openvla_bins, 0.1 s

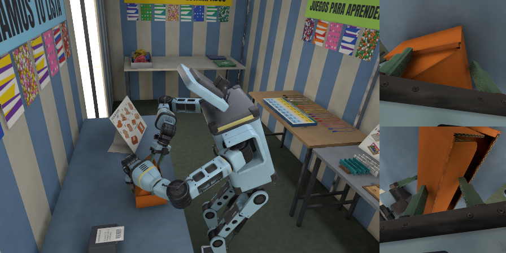R -198 209 1503, -38 91 14, 61 13 78, 61. L -248 341 1408, 16 80 57, -95 -3 31, 110. Base. Camera 1041, 4 -89 -46

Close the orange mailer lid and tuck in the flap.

127 129 128 128 128 128 139 128 128 128 128 128 128 255 128 128 128
